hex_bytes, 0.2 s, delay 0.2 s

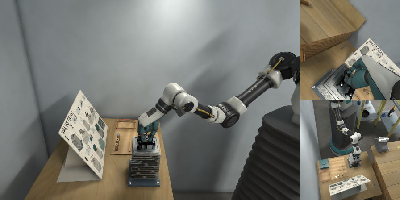R 25 483 631, -1 100 1, -95 -1 -31, 2, tips 17 34 125, 16 58 126, 7 45 70, -10 41 62, -22 41 55. Base. Camera 698, 3 43 90, 100 -8 0

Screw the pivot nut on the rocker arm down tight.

800800800800800800EA47CA80380583D801802800800800800800800800800800800800800
